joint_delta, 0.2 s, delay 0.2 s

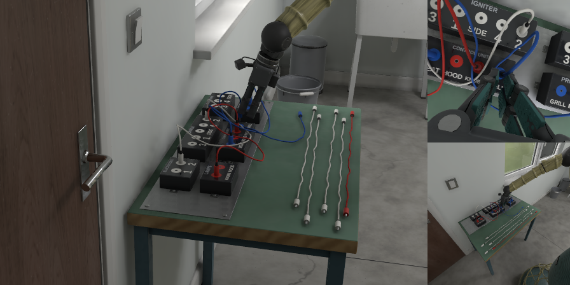R joints 136 26 21 99 -63 -39 52, 841 -276 98, 31 -4 -95, -15 -99 0, 12. Torso joints 512. Camera 844 1581 802, 5 -91 -40, -100 -6 2

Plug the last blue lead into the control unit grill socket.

R499499499501500502501488
